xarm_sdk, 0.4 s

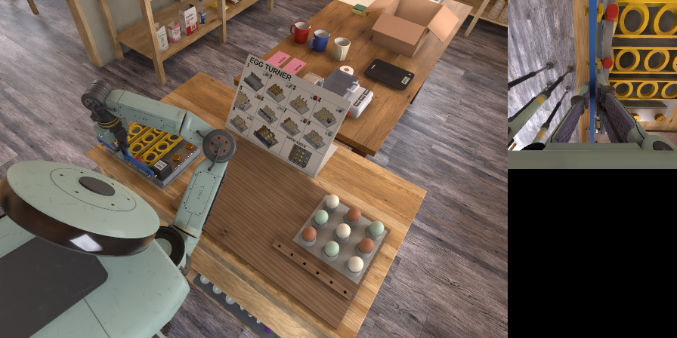R 340 412 106, 0 0 -100, 98 21 0, 7. Base. Camera 144 -388 985, 44 41 -80, 73 -68 4
arm.set_servo_cartesian([340.0, 412.0, 105.7, 179.8, 0.0, 102.4])
arm.set_gripper_position(51)
base.move(0.0, 0.0, 0.0)

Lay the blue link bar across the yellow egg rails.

arm.set_servo_cartesian([340.3, 411.5, 95.1, 179.8, 0.0, 102.4])
arm.set_gripper_position(0)
base.move(-0.1, -0.1, 0.0)
